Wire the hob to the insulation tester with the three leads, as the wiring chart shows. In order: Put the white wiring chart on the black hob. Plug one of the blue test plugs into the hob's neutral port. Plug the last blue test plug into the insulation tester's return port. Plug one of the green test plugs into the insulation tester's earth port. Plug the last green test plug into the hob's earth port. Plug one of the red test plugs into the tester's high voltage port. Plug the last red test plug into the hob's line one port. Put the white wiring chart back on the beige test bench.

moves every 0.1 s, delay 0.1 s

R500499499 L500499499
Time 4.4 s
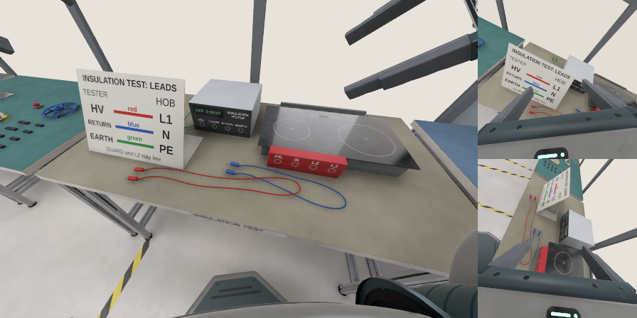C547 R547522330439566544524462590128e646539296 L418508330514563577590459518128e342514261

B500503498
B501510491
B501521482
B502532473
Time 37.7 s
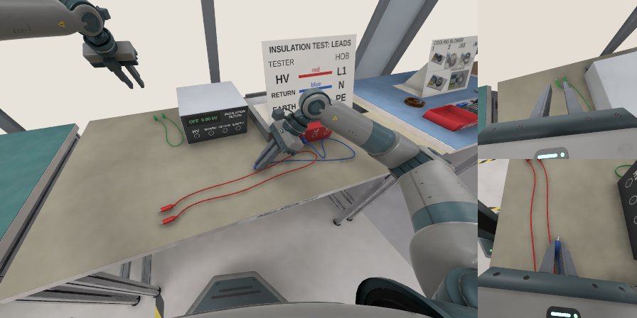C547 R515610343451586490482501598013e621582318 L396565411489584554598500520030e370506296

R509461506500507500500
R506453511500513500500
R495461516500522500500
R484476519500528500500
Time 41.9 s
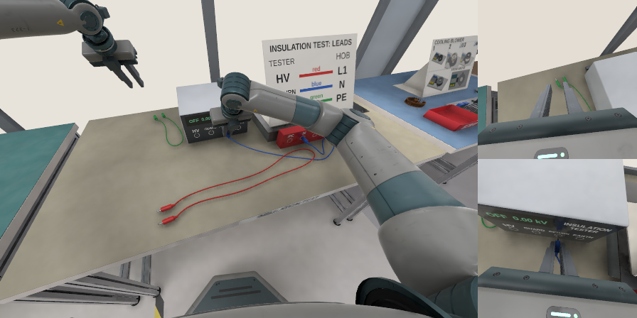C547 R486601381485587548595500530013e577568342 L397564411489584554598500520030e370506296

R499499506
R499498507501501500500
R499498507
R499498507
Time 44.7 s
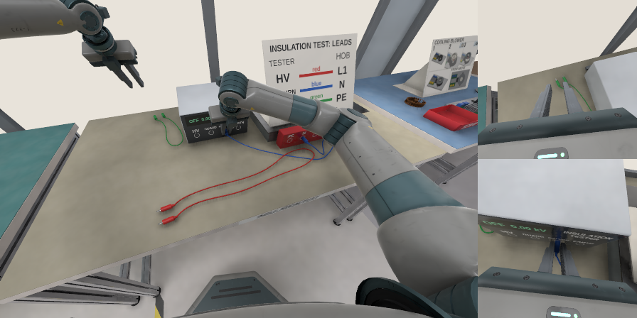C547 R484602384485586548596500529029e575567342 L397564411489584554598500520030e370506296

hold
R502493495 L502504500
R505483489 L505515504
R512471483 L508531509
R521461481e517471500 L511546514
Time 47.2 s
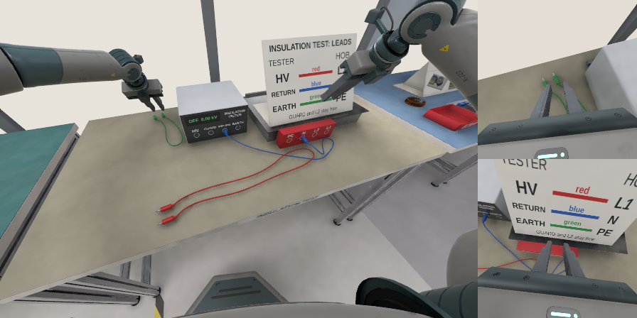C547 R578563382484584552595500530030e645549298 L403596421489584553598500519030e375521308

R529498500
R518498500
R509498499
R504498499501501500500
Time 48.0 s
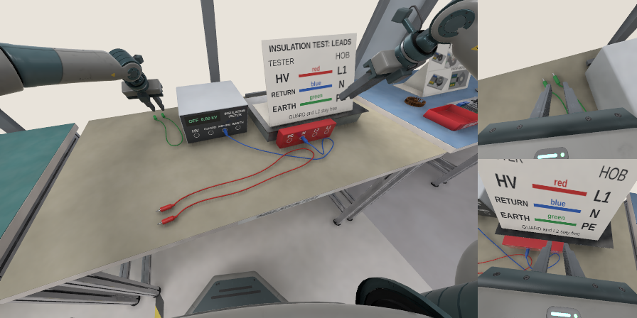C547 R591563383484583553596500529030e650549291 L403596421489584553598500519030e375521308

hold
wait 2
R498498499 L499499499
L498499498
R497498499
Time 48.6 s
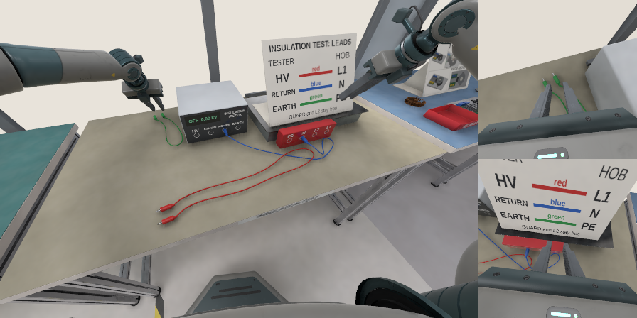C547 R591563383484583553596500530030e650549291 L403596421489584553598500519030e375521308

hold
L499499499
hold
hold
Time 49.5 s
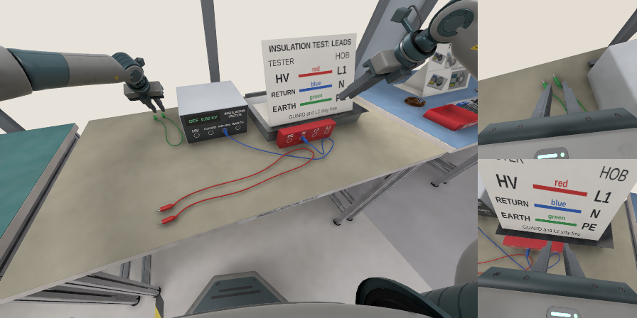C547 R591563383484583553596500530030e649549291 L402600424489584553598500519027e377524311

L497523513
L497516507
L499509504
L499505501
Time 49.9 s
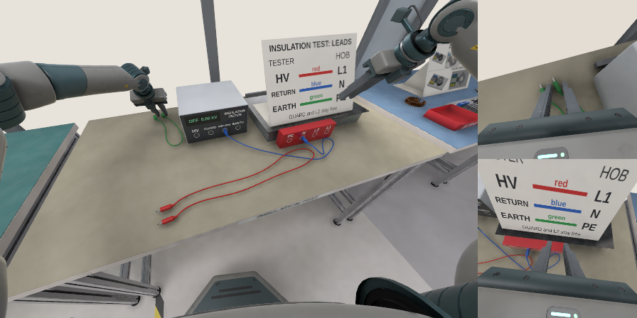C547 R591563383484583553596500530030e649549291 L401608429489584553598500519027e380531315

hold
hold
L499499499500500500473
hold
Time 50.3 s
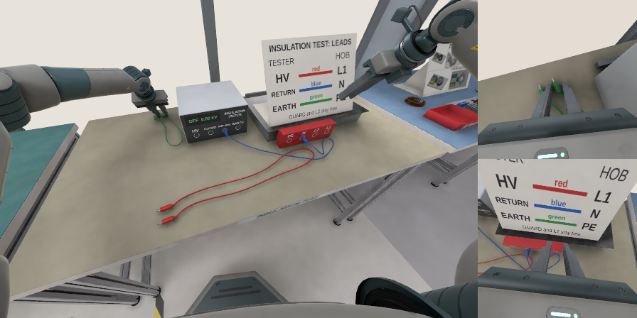C547 R591563383484583553596500530030e649549291 L401610430489584553598500519027e381532315

hold
hold
hold
hold
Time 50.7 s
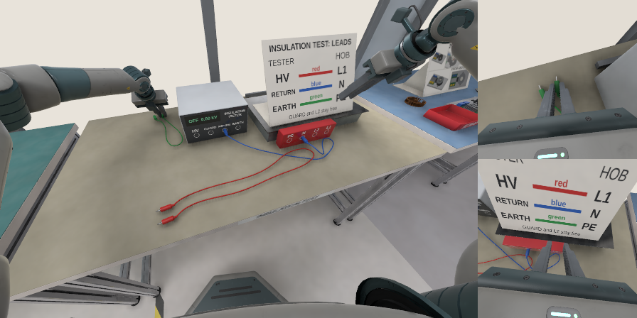C547 R591563383484583553596500530030e649549291 L401610430489584553598500519013e381532315

L500487494e500491498
L501475488
L504460478
L507455466500499500500
L510458454
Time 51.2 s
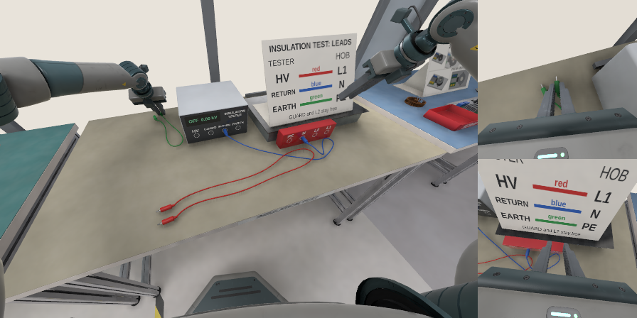C547 R591563383484583553596500530030e649549291 L401604427489584553598500519013e379527313

L512467444
L514477437499499499500e476471467
R499499499 L515484434499498499500
L516488432
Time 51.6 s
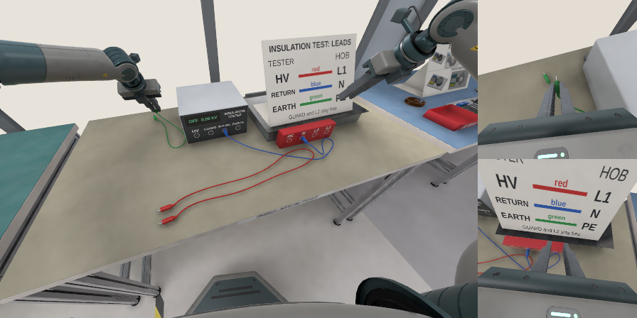C547 R591563383484583553596500530030e649549291 L405592411489583554598500520013e370516302

L517490432499498500500
L521491433e486485476
L527491436499498500500e493484482
L534493440e501483490
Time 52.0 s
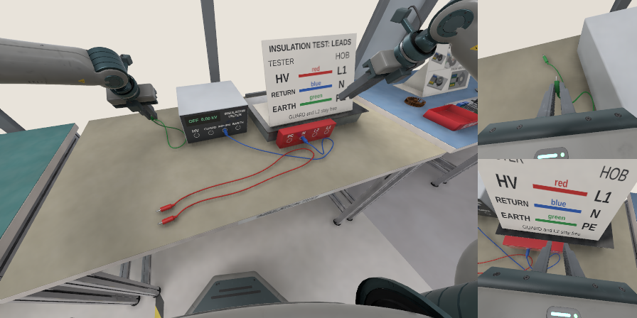C547 R591563383484583553595500530030e649549291 L411588389488583554597500522013e363509292

L541495444e509483498
L548497450499499500500e519482508
L553500455499498500500e528482517
L558501462e538482526
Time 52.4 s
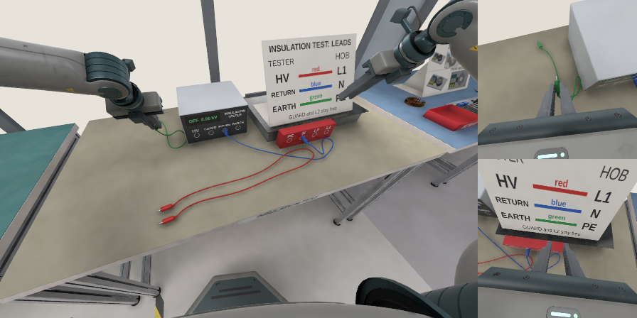C547 R591563383484583553596500530030e649550291 L423586370487583554597500524013e364503289

L562503468e546482531
L565504476499499500500e556484536
L566506483e561488537
L567506491499499499500e565492537
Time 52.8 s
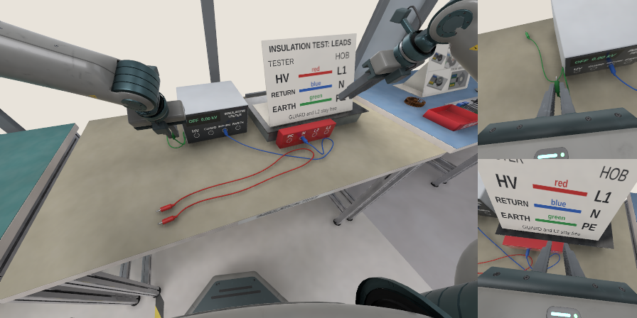C547 R591563383484583553596500530030e649549291 L443586359486583553597500526013e379497298

L567507499500498499500e566497536
L566508508e567502534
L566508515e566507531
L564508522500499499500e564512528
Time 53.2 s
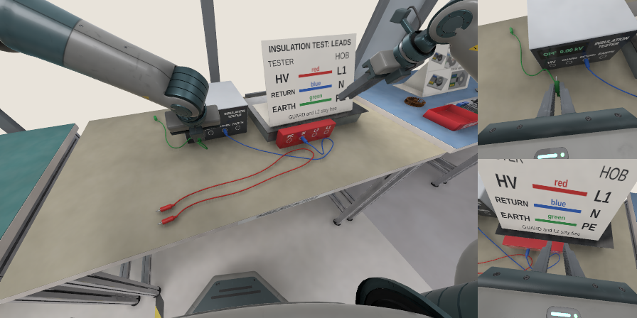C547 R591563383484583553596500530030e649549291 L466589358485584552596500528013e401494310

L562509527e562515525
L560509529500499499500
L558510530
L549515530501499499500
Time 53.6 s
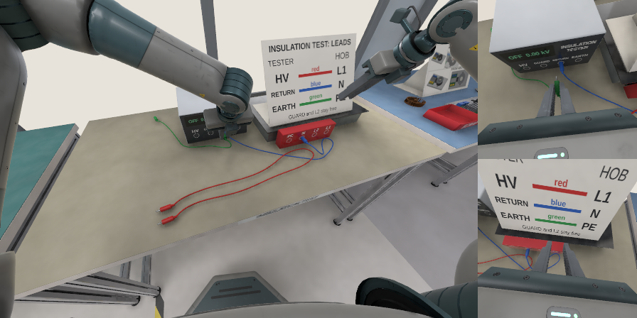C547 R590563383484583553596500530030e649549291 L487592366484584551596501529013e422498318

L537521530
L519523527
L505520523
L496513517
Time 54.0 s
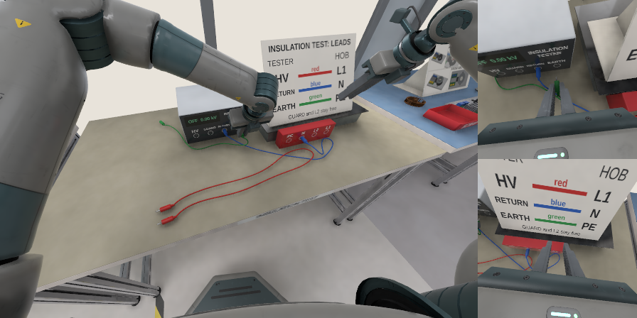C547 R590563383484583553596500530030e649549291 L501599376483584551595500530013e436507324

L495506512
L496501507
L497499504
hold
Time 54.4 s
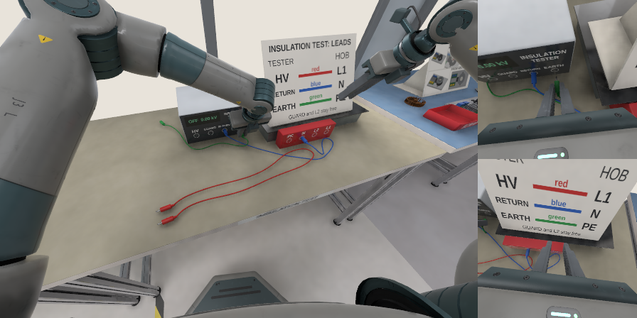C547 R590563383484583553596500530030e649549291 L501602381484584552595500530013e436510325

hold
hold
L499499499
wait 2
L499499500
L497499502
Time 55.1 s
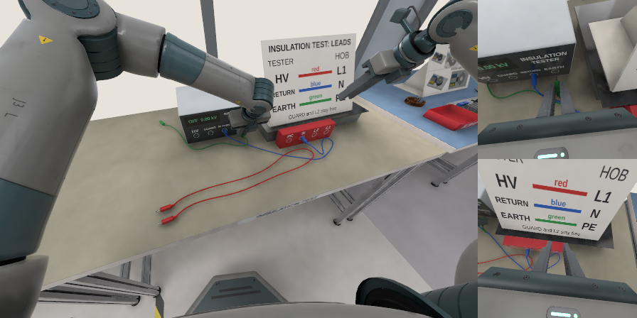C547 R590563383484583553596500530030e649549291 L500602382484584552595500530013e436510325

L496499504
L496499505500500501500
L496499506e503501500
L497499506
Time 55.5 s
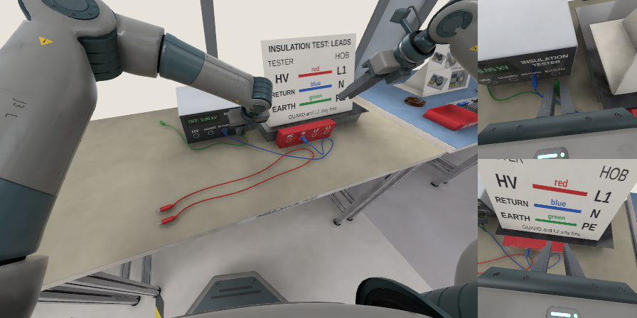C547 R590563383484583553596500530030e649549291 L499602383484584552595500530013e435511325

L497498506
L497498506
L497499505
L497499506
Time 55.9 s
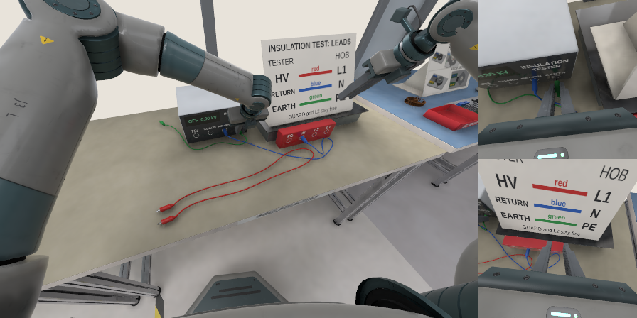C547 R590563383484583553596500530030e649549291 L499602386483584552595501530013e436510325

L497499506
L497499507
L496499507
L496499508
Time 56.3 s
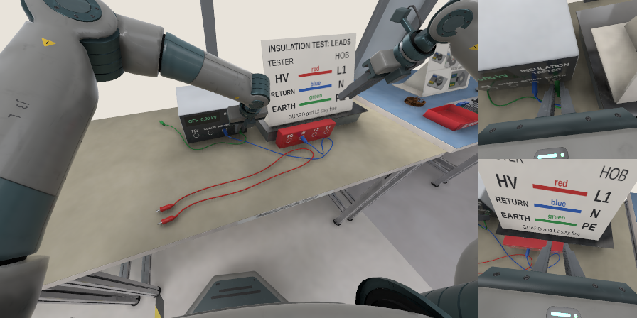C547 R590563383484583553596500530030e649549291 L498602387483584551595501530013e436511326

L496499509
L495499510
hold
L497499504
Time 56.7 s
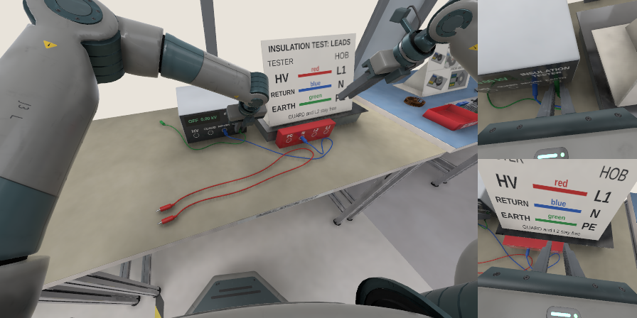C547 R590563383484583553596500530030e649549292 L498602389483585551595501530013e435512326

L498499502
L499499499
L499499498
L499499497
hold
